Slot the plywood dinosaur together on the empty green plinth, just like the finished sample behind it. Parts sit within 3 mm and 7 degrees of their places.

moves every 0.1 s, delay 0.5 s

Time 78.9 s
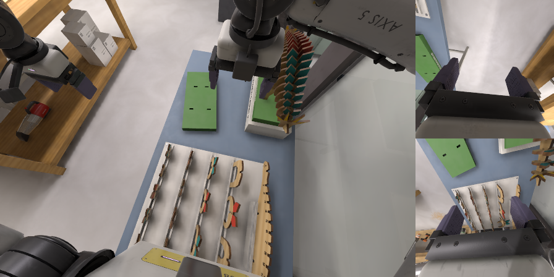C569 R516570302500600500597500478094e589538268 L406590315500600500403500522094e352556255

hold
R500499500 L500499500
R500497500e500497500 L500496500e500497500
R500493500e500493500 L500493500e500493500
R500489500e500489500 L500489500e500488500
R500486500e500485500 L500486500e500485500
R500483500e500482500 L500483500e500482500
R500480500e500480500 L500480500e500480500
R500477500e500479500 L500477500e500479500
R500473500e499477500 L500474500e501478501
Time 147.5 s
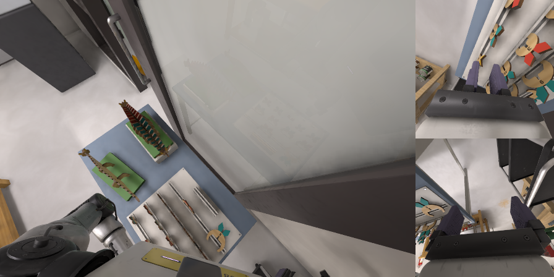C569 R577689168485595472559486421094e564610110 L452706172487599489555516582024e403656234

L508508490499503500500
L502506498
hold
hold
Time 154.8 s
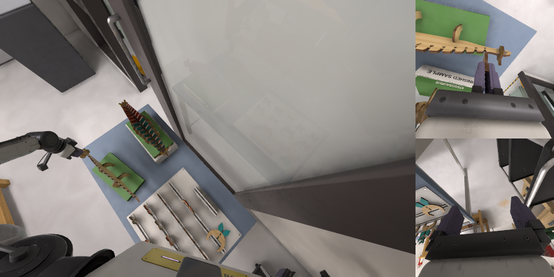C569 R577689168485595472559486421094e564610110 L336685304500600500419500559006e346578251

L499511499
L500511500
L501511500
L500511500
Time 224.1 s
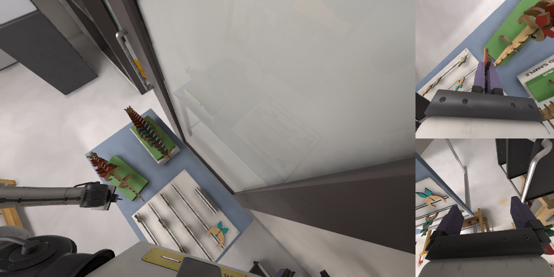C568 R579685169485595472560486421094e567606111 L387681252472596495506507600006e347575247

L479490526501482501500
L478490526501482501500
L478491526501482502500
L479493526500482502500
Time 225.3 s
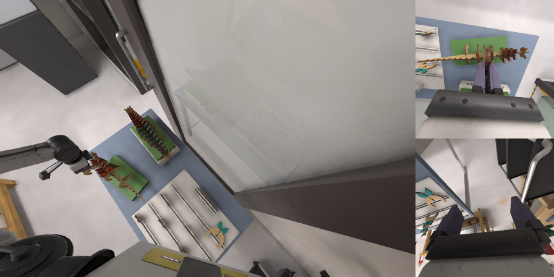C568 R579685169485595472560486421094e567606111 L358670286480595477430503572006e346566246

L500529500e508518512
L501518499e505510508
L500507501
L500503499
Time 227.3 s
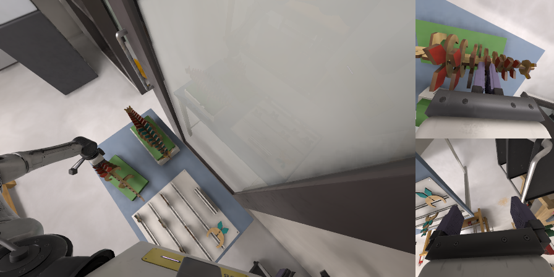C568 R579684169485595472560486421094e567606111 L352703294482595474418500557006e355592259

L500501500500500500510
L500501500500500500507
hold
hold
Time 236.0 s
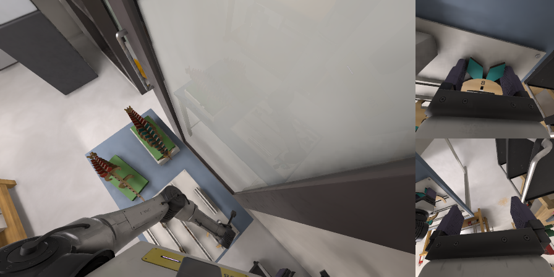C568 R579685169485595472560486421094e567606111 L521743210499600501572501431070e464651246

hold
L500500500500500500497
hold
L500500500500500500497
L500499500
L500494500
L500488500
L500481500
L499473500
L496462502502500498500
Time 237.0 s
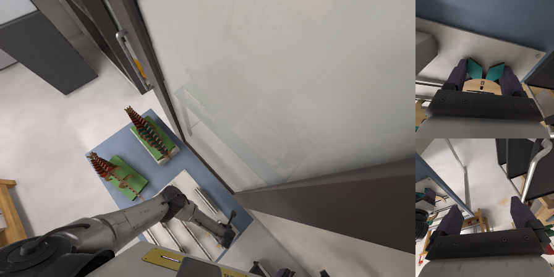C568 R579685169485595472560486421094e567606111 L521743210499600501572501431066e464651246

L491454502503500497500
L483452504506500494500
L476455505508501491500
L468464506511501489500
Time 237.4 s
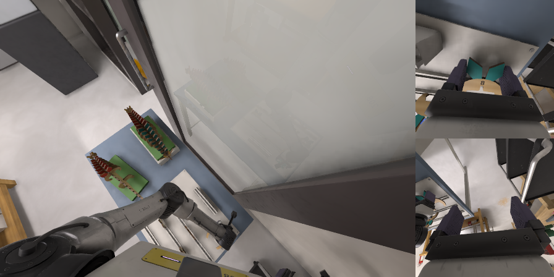C568 R579685169485595472560486421094e567606111 L521735210500600501572501431066e462650251

L464475507512501488500
L462485508513501487500e461500508
L462492508513500486500e451503497
L461496506513500486500e442505487
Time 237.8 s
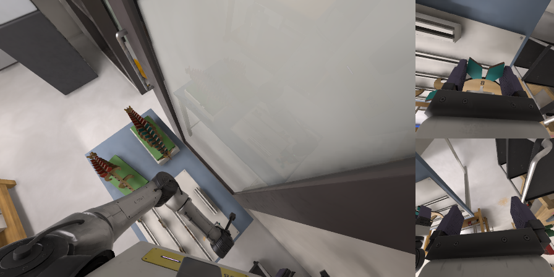C568 R579685169485595472560486421094e567606111 L515715212509599509572500430066e453648262

L460497504513501486500e438502481
L459497503514501487500e434499476
L457496502514501487500e431494471
L455496500513501486500e431488467
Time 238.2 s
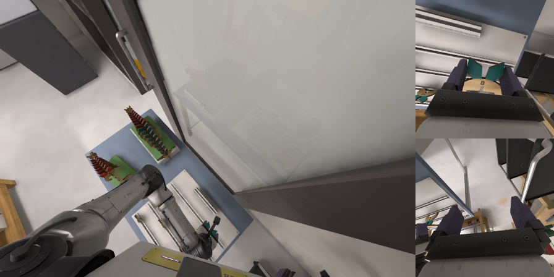C568 R579685169485595472560486421094e567606111 L501708215525594524571499429066e441647266

L453496498513501486500e435482466
L450496495514501486500e444480468
L448496492514500487500e452479471
L447495490513500487500e464481477
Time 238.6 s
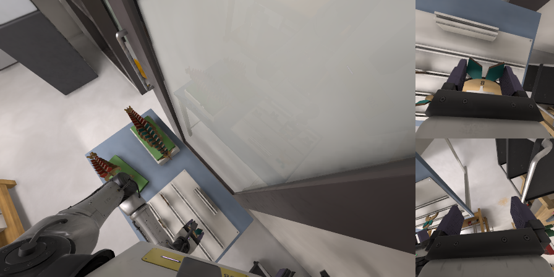C568 R579685169485595472560486421094e567606111 L482706217544579542570499429066e408647255

L448496488512501488500e471483479
L449499488512501488500e478486479
L449503487511500489500
L457514489510500490500
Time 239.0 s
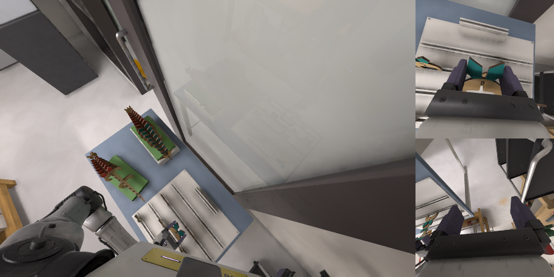C568 R579685169485595472560486421094e567606111 L461704215559560555569499428066e384639242

L467525492508500492500
L483530495
L495529498
L501522501
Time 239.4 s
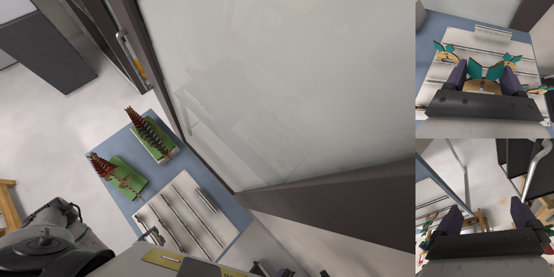C568 R579685169485595472560486421094e567606111 L439704210568539563568499427066e374633234

L501514501
L500507501
L501502500500500500500
hold
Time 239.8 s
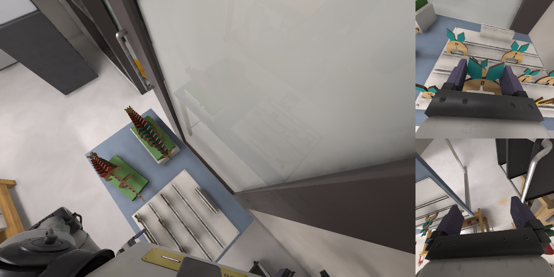C568 R579685169485595472560486421094e567606111 L429713207570529565568499427066e378637228

L500500500
L500501500
L500503500501500501500
L501506500501501502500
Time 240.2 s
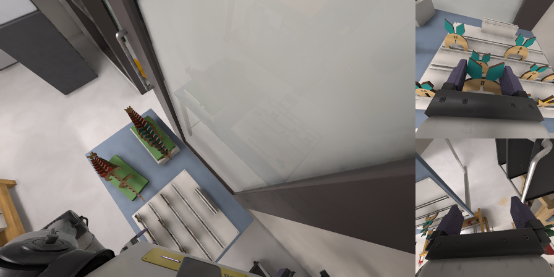C568 R579685169485595472560486421094e567606111 L430719207570529565568499427066e382640225

L501506500
L500505501
L500502500502500499500
L500500499503500496500
L497498497506500493500
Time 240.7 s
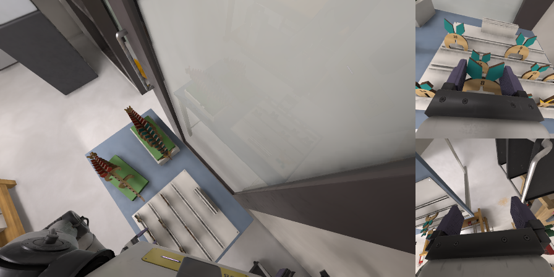C568 R579685169485595472560486421094e567606111 L430720207570529565568501426066e383641224

L493497495509500490500
L493499493510500490500
L494501493508499492500
L496503495505499495500e512505480
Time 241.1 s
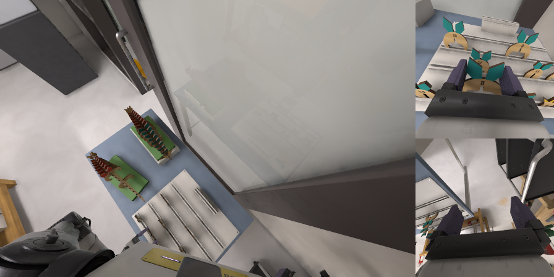C568 R579685169485595472560486421094e567606111 L430721208571528565567502426066e384642224

L496504497502500498500e508503485
L498503499e505502493
L499502500500500500500e503501498
hold
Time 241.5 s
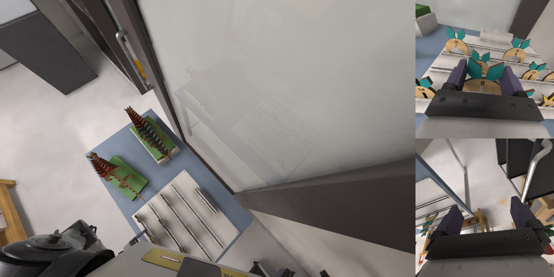C568 R579685169486595472560486421094e567606111 L427721205573510567567502426066e389645217

hold
L500501501500500501517
hold
hold
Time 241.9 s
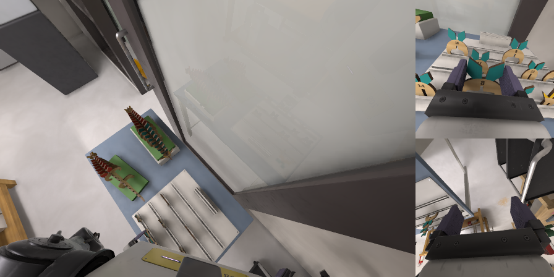C568 R579685169486595472560486421094e567606111 L426722204573505568568501426066e394647211

hold
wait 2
L499500499
L496500496
L492498492499500500500
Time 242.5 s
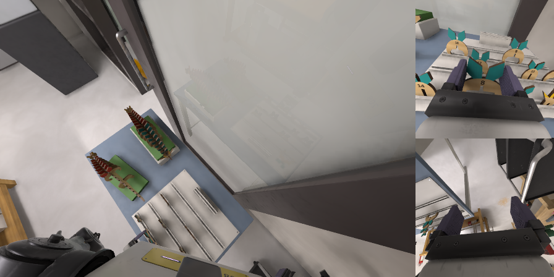C568 R579685169485595472560486421094e567606111 L426722204573505568568502426070e394647211

L487489487497500500500e483490496
L484479485494499500500e469482503
L484477488489499501500
L489481491484499501500
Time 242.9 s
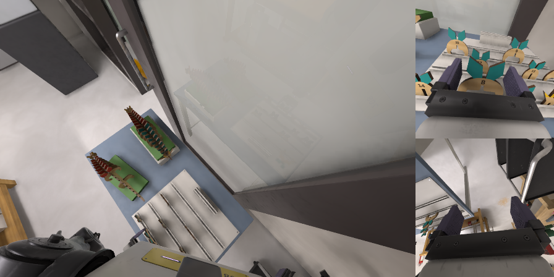C568 R579685169485595472560486421094e567606111 L426722204573505568568502426083e394647210

L494486495481498501500
L497490497481497502500
L500494500481497502500
L501497501481496501500
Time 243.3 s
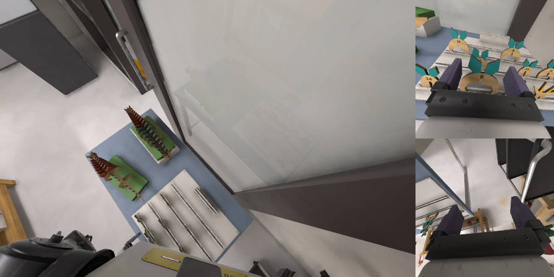C568 R579685169485595472560486421094e566606111 L420716199573510568568497427083e383641211

L502498501481495502500
L503499502482494502460
L503500503482494502460
L503501503482493503460
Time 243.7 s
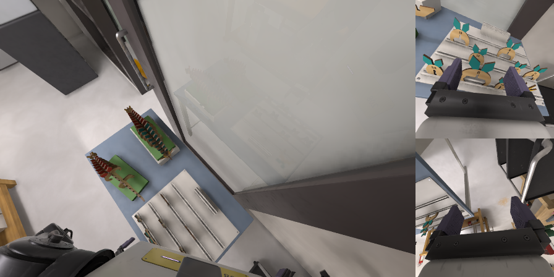C568 R579685169485595472560486421094e567606111 L418710197570530565571480433083e373633218

L503501503482493503500
L504501504483492503460
L504501504483491504460
L503500503483491504462e495492511
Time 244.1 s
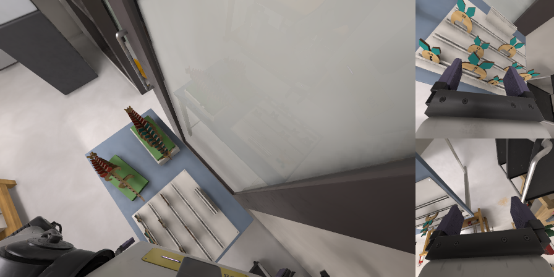C568 R579685169485595472560486421094e567606111 L419710197564549559577465446083e368628223

L503500503484491504500
L503501504484490504500
L504501502484489505500
L504500503485489505500
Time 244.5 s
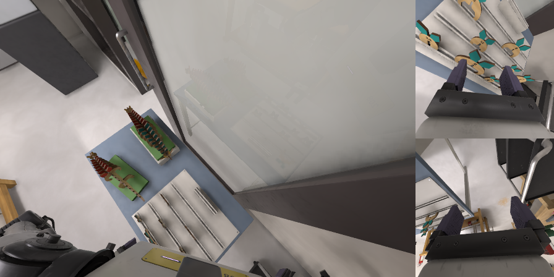C568 R579685169485595472560486421094e567606111 L420710199556564552583458463061e365624227

L503500503486489506500
L502500503486489506500
L504500503486488507500
L503500503486488507500
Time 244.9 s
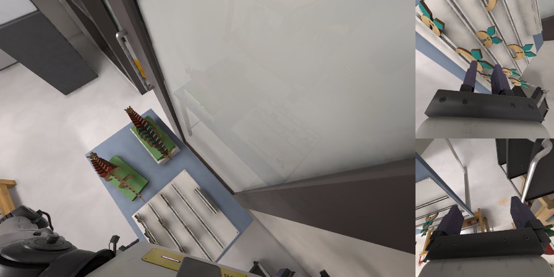C568 R579685169485595472560486421094e567606111 L422711200543581540590457489023e362621231

L503500503487488507500
L502499503488487508500
L503499503488487509500
L503500503488487509500e506506510
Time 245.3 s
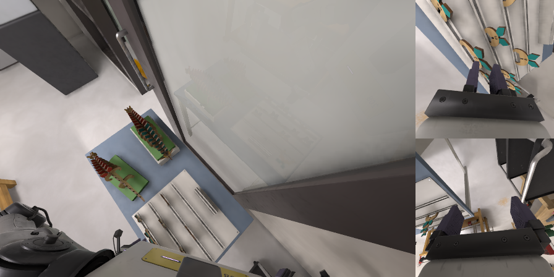C568 R579685169485595472560486421094e567606111 L423711201530591528593465513023e362619233

L503500502489487509500
L503499502490487510500
L503499502490487511500
L503500503491487511500
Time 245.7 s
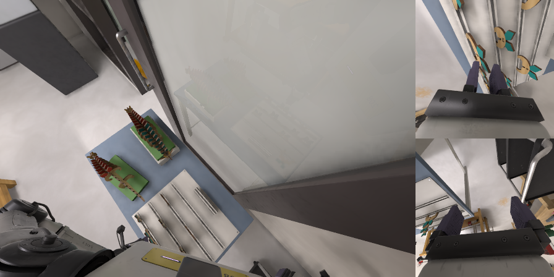C568 R579685169485595472560486421094e567606111 L424710202517597516592478533023e362619235

L503501503492488510500
L502502502493490509500
L501505502496494506500
L501507501498497503500
